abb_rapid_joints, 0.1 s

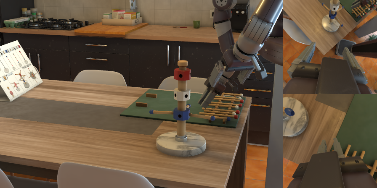R joints 45 32 82 82 -26 -47 -21, 304 -326 849, 54 -8 -84, -3 -100 7, 26. L joints 19 20 41 82 -135 -58 44, 453 180 1099, 5 -62 -79, -100 -8 0, 94. Torso joints 847. Base. Camera 1072 1366 1445, -26 -92 -29, -96 27 -1
T_ROB_R: MoveAbsJ [44.6,32.5,82.4,81.5,-26.5,-47.1,-20.5], vmax, fine, tool0;
T_ROB_R: g_MoveTo 25.7;
T_ROB_L: MoveAbsJ [18.7,19.6,40.8,81.9,-134.8,-57.9,44.2], vmax, fine, tool0;
T_ROB_L: g_MoveTo 94.0;
Set_torso [846.8];
Set_base [0.0,0.0,0.0];

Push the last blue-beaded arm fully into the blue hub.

T_ROB_R: MoveAbsJ [43.4,32.2,81.8,84.5,-15.9,-42.0,-15.1], vmax, fine, tool0;
T_ROB_L: MoveAbsJ [18.7,19.4,41.1,81.7,-134.8,-57.9,44.3], vmax, fine, tool0;
